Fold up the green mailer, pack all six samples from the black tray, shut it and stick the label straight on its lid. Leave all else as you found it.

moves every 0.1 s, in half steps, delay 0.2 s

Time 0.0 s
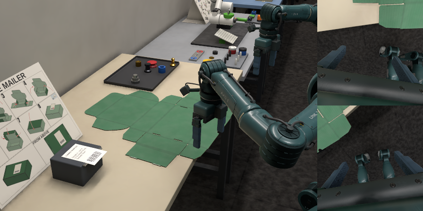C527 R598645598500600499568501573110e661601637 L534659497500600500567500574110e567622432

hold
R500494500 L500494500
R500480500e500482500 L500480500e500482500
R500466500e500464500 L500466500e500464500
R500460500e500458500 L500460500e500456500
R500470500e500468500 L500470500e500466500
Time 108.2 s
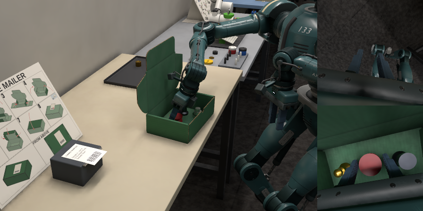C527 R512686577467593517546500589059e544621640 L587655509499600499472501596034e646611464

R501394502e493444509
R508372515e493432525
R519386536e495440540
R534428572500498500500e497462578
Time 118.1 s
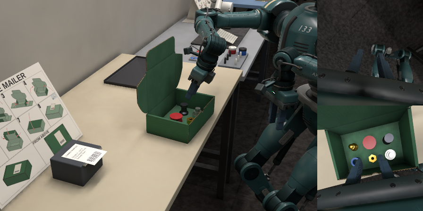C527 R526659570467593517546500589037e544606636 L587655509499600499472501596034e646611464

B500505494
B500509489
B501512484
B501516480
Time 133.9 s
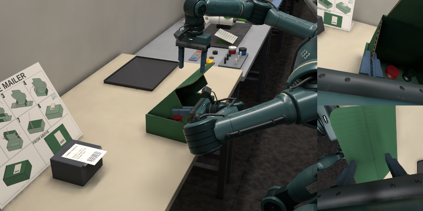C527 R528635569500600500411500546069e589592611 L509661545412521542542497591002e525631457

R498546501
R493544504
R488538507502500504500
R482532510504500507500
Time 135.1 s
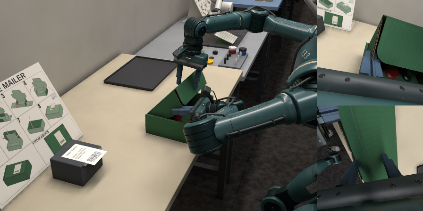C527 R523651572490599505411489545055e589600613 L508661545411522541541497591002e525631457

hold
hold
L500500500501502497514
hold
hold
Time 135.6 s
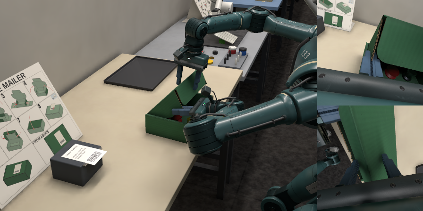C527 R523651572490599505412488545055e589600614 L508661545411522541541497591002e525631457

hold
L516496491
L545488473
L541488446500488500504
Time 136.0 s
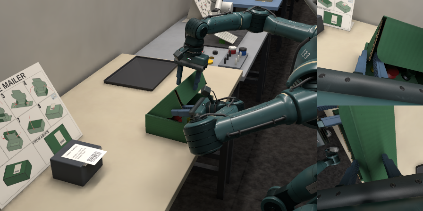C527 R523651572490599505411488545056e589600614 L510660544412523542542497591016e525631456

L506494415500470500500e506506478
L471500395500456500503e508502468
L452502385500448500500e509500459
L448502401489464506500e512490450
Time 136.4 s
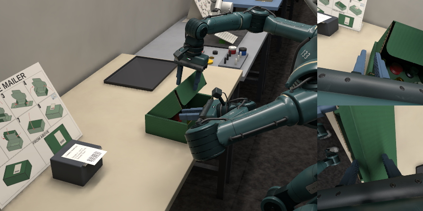C527 R523651572489599505411488545055e589600614 L514659531407523530530496595023e526632453

L449502427474492514500e513472441
R503512501505500509500 L447502449461514521500
R510524497511502521500 L445502462455524522500
R517536493516502530500 L443504467452528524503
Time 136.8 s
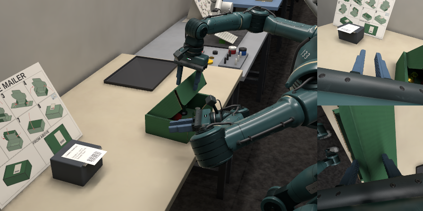C527 R523651572489599505412488545055e589600614 L503659513402518511513509599023e529630442

R517540493518500533500 L444504469452528524500
R515540494517500532500 L444504469452528524500
R513538495516500530500 L445504470452530524500e536466444
R512534496514500526500 L445506470451530522500e538470448
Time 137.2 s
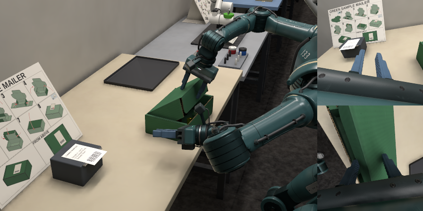C527 R526658570467593517417463543055e592601618 L491659505404508526527546585026e534622427

R508530498512500523500 L447506470452530521500e545486448
R508522498505500509504 L447506470452530521500
R513514495493500488500 L446508468452530524500
R519506492484500470510 L447508470452530524500
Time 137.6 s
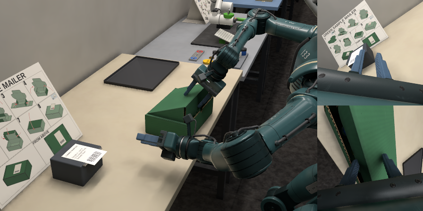C527 R529664569451583525426445538060e593604619 L478660498411506546532580551026e545616413

R523504488480500459500 L447510470452530524500
R526506486480500459500 L446510468452530524503
R528510485480498463500e494508494 L449510469452528521500
R525516487483498468500e494508494 L460508472461522516500
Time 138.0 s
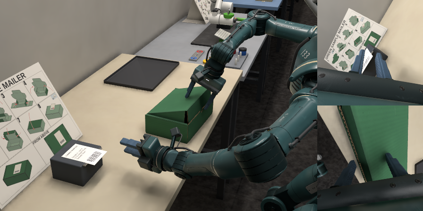C527 R533665567473595514415470544071e593605619 L467662491422510562523597513029e549614409

R519520490488500477500e495514496 L480504484
R513524491491500484496
R508522493494500489500 L501500502500500500500
R504520498496500493500
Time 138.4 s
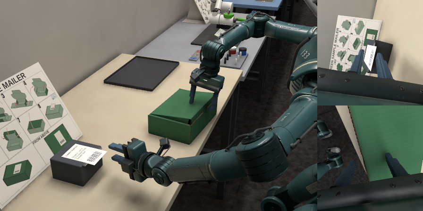C527 R537669565490599505412489545067e592607618 L462663487427516567516598494029e549613409

R502516499
R502514499
hold
hold
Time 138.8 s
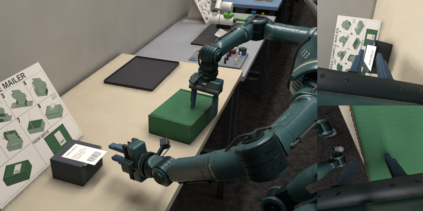C527 R538672564493600503411492546067e592609618 L462663488427517567516598493029e549613409

hold
R504470507
R505436518499500498490
R501422543
R498436567500500500476
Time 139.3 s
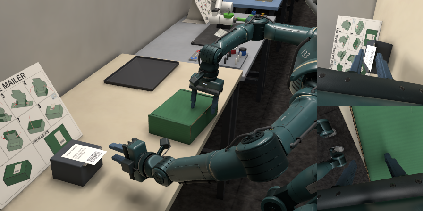C527 R538668565493600503411492546066e593606619 L462663488427517567516598493029e549613409

R491456593e542474539
R487468610501500502480
R484474618
R484474622502502504481
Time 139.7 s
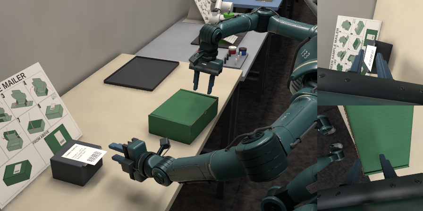C527 R537656578493600503411493546042e598602625 L462663488427516567516598493029e549614409

R484474622
R484476622504500503480
R485476620
R485476611e515488508
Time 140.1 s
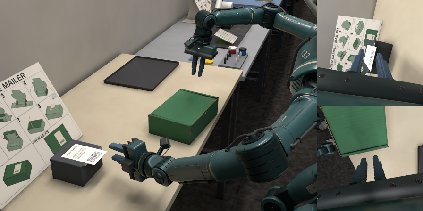C527 R534651603492600504412491546015e607601632 L462663488427516567516598494029e549614409

R491484568501502502500
R496494527
hold
hold
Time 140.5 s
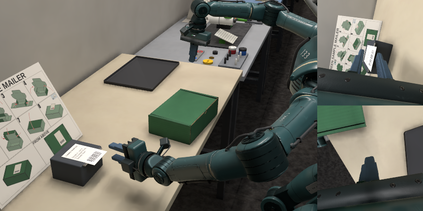C527 R532646625491600504412490546000e611599634 L462663488427516567516598493029e549614409

L470518496500498500497e486514512
L443534495500498500495
R499500498 L437530502500498500500
L452510508
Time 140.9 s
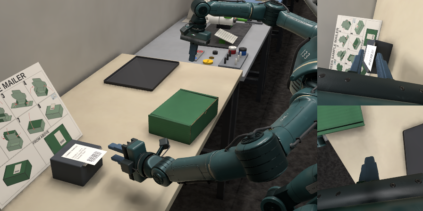C527 R532647625491599505412490546000e611600634 L460664487427516566516598494028e548614410

L473502508
hold
hold
L502500499500500500476
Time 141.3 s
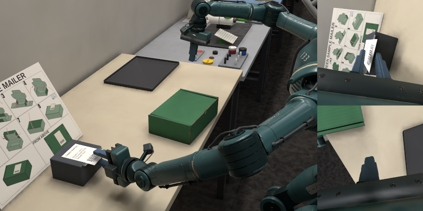C527 R532646625491599505412490546000e611600634 L450668488427516566516599494024e541617417

hold
L500500500
hold
hold
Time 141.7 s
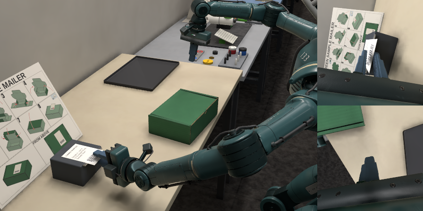C527 R532647625491599505412490546000e611600634 L450668488426516566516598494012e541617417

hold
hold
hold
L511476494
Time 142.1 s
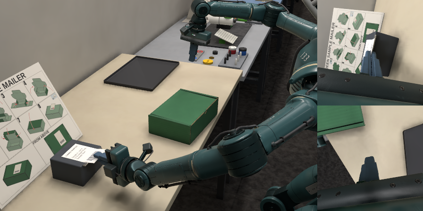C527 R532647625491599505412490546000e611600634 L450668488426516566516599494000e541617417

L525450496
L547438515
L560444547500504500500
L565468578500506500500
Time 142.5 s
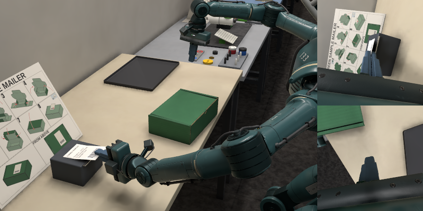C527 R532647625491599505412490546000e611600634 L452663488426517566516598494000e544615413

Re500498500 L568486595e482490517
L571496607500504500500e464488533
L572498609500504500500e454486545
L573500610500506500500e449490557
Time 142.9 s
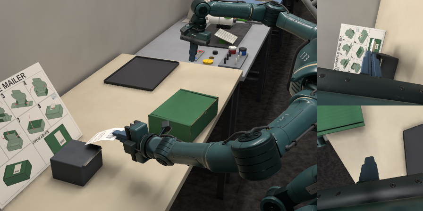C527 R532647625491599505412490546000e611600634 L465656502428516567516598494000e546614412

L574500612e446494568
L574500612500504500500e444496581
L574498612500504500500e445496591
L578498610498506501500e450498600
